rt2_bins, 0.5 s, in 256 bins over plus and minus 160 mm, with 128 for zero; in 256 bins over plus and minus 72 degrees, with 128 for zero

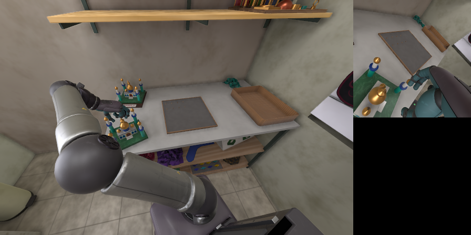R 532 174 1035, 2 -2 -100, 5 -100 3, 46, tips 15 16 124, 24 78 126, 6 77 125, -10 41 66, -21 39 59. Base. Camera 14 117 1466, 62 -34 -71, -47 -88 0

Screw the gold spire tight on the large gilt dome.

0 94 141 141 129 129 162 133 128 128 128 128 128 128 128 128 128 128 128 128 128 128 128 128 128 128
